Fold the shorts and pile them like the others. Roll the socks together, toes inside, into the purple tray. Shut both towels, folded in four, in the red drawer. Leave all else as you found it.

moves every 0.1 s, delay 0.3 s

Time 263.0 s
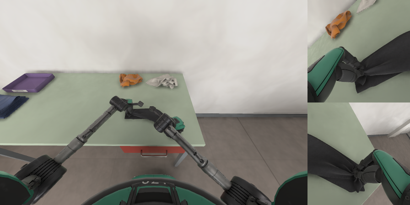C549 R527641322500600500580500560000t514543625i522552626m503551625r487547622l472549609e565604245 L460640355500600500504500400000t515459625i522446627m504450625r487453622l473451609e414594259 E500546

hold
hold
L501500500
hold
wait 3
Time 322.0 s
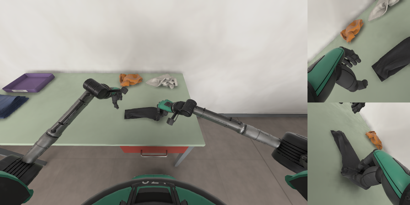C549 R510631344486598514428480566001t516537625i521554627m501551626r487547621l472549610e600574270 L447612350500600500500500400052t515487624i521420625m504419625r487419621l472417610e401586257 E500546

R492497506496491494500
R491498506497491494500
R490499506497491494500
R490499506497490495500
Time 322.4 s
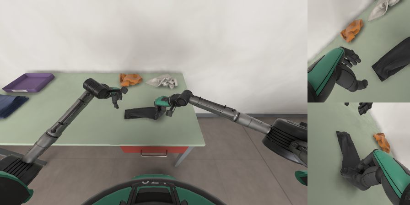C549 R507629347493600506418491557001t516537625i521554627m501551626r487547621l472549610e595571278 L447611350500600500500500400052t515487624i521420625m504419625r487419621l472417610e401586257 E500546

R489499506498490495500
R489499506498490494500
R489499505497491494500
R489499504497491494500
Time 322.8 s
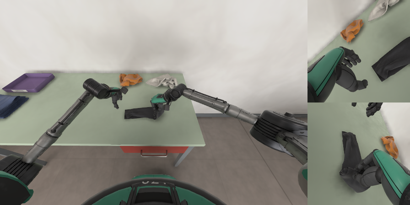C549 R504629349501600500411500545001t517537625i521554627m501550626r487547621l472549610e588569285 L447611350500600500500500400052t515487624i521420625m504419625r487419621l472417610e401586257 E500546

R489500504498490494500
R490500504499490496500
R490501503500490498500
R491504502500490499500
